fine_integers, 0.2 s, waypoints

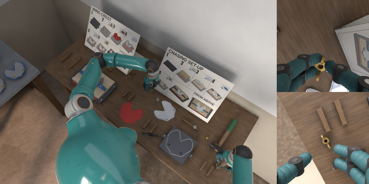R 479 -350 110, 0 0 -100, 11 99 0, 34, tips 0 -26 145, 12 25 146, -12 25 146. L 467 230 88, 1 -1 -100, 98 -21 2, 6, tips 0 11 145, 12 -9 146, -12 -15 146. Base. Camera 32 -259 1266, 26 39 -88, 80 -60 -2
47887,-34953,10950,1678,31350,12,3376,0,-2597,14545,1152,2490,14644,-1151,2490,14644,46708,23001,8769,24270,19666,41,607,0,1128,14472,1151,-900,14597,-1151,-1477,14643,0,0,0

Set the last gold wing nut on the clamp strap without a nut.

47877,-34954,10881,1679,31356,11,3410,0,-2581,14553,1152,2463,14650,-1152,2463,14650,46651,23002,8912,24296,19691,-21,0,0,80,14017,1151,-251,14288,-1151,-424,14239,-2,-3,0
